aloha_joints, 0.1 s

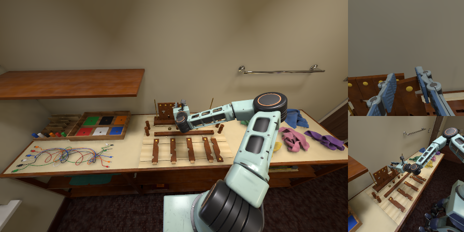R joints 45 73 65 127 9 -73 106, 659 58 280, 95 -3 -30, 3 -98 19, 40. Torso joints 455. Base. Camera 2 131 814, 71 -3 -70, -4 -100 0
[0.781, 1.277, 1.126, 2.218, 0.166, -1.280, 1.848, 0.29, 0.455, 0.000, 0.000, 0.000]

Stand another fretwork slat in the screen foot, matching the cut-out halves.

[0.834, 1.378, 1.136, 2.107, 0.023, -1.181, 1.970, 0.23, 0.455, 0.000, 0.000, 0.000]
